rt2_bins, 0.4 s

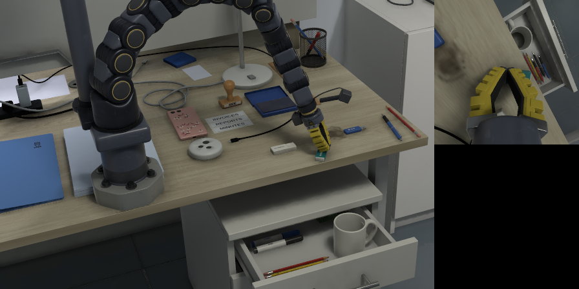R 475 -44 288, 31 -22 -92, -58 -81 0, 0. Camera -156 -1345 1170, 23 82 -52, 95 -31 -7

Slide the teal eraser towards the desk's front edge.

0 123 111 128 127 126 165 255
